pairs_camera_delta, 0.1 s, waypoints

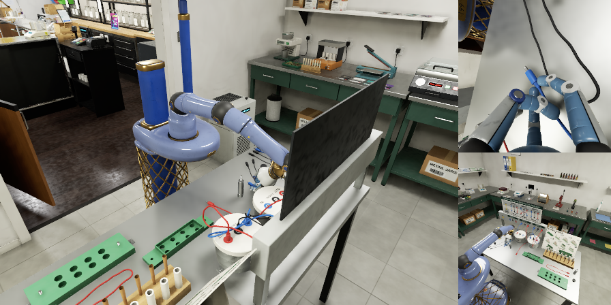R 110 145 1272, -48 41 78, 54 83 -11, 22, tips 0 29 102, 13 6 146, -12 6 146. Base. Camera 794, 2 -86 -51

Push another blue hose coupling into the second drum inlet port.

position x=+0 y=+1 z=+1 rotation rx=-0.6 ry=+0.4 rz=-0.2 grip=+7 index index_x=+1 index_y=+8 index_z=+1 middle middle_x=-3 middle_y=+7 middle_z=+3 | base forward=+0 left=+0 turn_left=+0.0
